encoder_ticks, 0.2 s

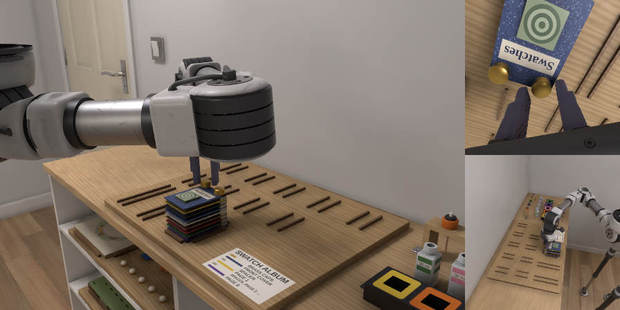R joints 63 94 -87 130 -87 86 -147, 619 20 111, 6 4 -100, -56 83 0, 31. Torso joints 644. Base. Camera 127 -674 448, 60 73 -32, 77 -64 -2
2769,3118,1060,3528,1058,3032,374,31,644,0,0,2048

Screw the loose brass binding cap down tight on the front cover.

2751,3128,1055,3508,1085,3058,332,0,644,0,0,2048
